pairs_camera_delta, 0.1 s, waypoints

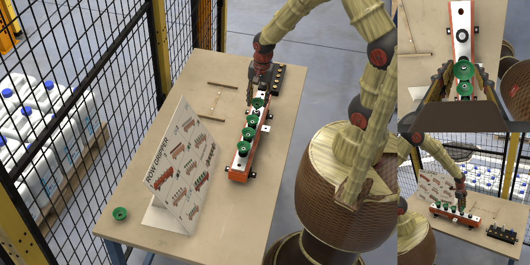R 237 -127 1709, 1 69 72, 95 21 -22, 47. Base. Camera 2136, -2 -69 -72

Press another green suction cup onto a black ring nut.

position x=+0 y=+3 z=+4 rotation rx=-0.1 ry=-0.1 rz=-0.1 grip=-10 | base forward=+0 left=+1 turn_left=+0.0
